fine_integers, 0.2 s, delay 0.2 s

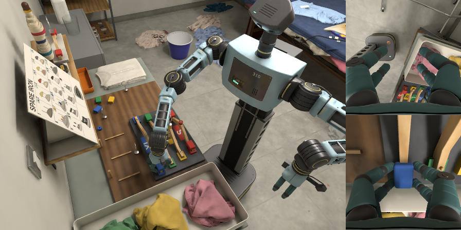R 576 -90 74, -1 -2 -100, -96 28 0, 29, tips 18 -22 130, 19 23 131, -19 23 130, -19 -23 130. L 359 380 291, 0 0 -100, 100 0 0, 54, tips 18 35 131, 19 -35 131, -19 -34 131, -19 35 131. Base. Camera 922 362 1091, -46 -48 -75, -74 68 2
57577,-9013,7415,18720,-25026,150,2931,1812,-2234,13024,1857,2317,13055,-1857,2273,13037,-1857,-2274,13041,35904,38018,29121,-22257,-22159,54,5408,1836,3533,13113,1857,-3495,13081,-1857,-3444,13076,-1857,3501,13098,0,0,0

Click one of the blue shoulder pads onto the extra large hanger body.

57563,-9118,11954,18680,-24995,161,4439,1812,-3030,13029,1857,3044,13062,-1857,3003,13045,-1857,-3071,13046,35963,37993,29159,-22248,-22145,30,5450,1838,3533,13115,1857,-3567,13093,-1857,-3466,13079,-1857,3479,13038,5,3,5
